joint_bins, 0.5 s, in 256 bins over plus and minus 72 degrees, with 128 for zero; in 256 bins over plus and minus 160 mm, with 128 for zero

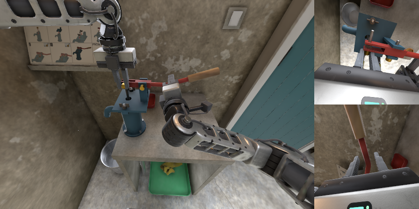R joints 48 20 -71 124 -33 -91 -40, 489 -37 280, 100 0 0, 0 -32 -95, 44. L joints 120 32 -110 90 -65 88 -127, 467 145 282, 0 0 -100, 1 -100 0, 16. Torso joints 354. Base. Head 3 41. Camera 124 4 495, 75 4 -66, 5 -100 0

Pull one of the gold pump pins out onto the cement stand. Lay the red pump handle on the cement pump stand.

128 128 128 128 128 128 128 1 128 128 128 128 128 128 128 0 128 128 128 128 128 128
